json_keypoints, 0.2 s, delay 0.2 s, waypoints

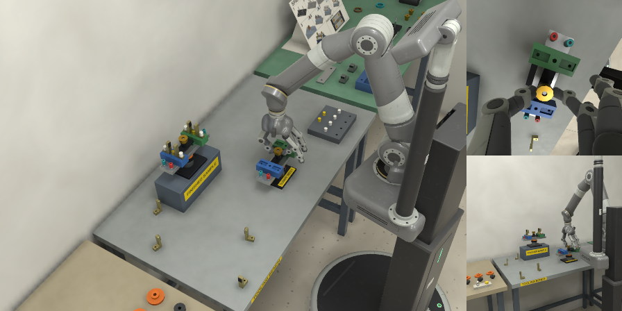R 473 119 140, 0 -2 -100, -89 -46 1, 26, tips 0 -25 175, 30 94 176, 0 24 177, -30 94 176. Base. Camera -455 1213 1494, 53 -49 -69, -72 -69 -6
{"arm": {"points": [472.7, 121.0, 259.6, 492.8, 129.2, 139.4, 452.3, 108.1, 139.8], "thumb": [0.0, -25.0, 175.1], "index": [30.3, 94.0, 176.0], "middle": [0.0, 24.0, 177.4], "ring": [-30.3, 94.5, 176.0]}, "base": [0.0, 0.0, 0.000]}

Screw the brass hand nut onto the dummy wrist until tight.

{"arm": {"points": [472.0, 120.7, 261.4, 489.2, 127.3, 141.2, 454.5, 109.5, 141.6], "thumb": [0.0, -26.0, 175.1], "index": [30.3, 94.1, 175.9], "middle": [0.0, 25.1, 177.5], "ring": [-30.3, 95.1, 176.1]}}
